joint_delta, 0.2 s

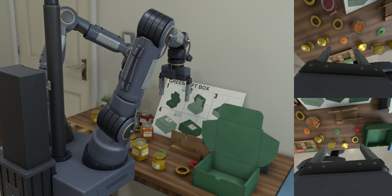R joints 1 5 13 103 -21 77 17, 383 -228 292, 0 0 -100, 0 -100 0, 110. L joints -21 32 6 95 -24 65 14, 446 61 204, 0 1 -100, -43 -90 0, 78. Torso joints 540. Base. Camera -708 -857 686, 78 54 -31, 58 -81 4

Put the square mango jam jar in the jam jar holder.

R500500500500500500500500 L487580517460483473460500 B500500500
